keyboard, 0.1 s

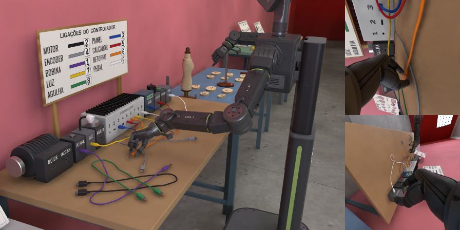R 260 428 2172, -55 81 18, -31 0 -95, 14, tips 12 21 104, 13 58 105, 6 36 62, -8 34 55, -18 33 50. L -144 641 1362, -35 70 -62, 88 2 -48, 5, tips 12 -26 104, 13 -52 106, 6 -37 63, -9 -34 55, -18 -32 50. Base. Camera 652, 1 33 94, 100 -2 0

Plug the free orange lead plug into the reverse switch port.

L> x5 thumb -1 -1 0 index 0 2 0
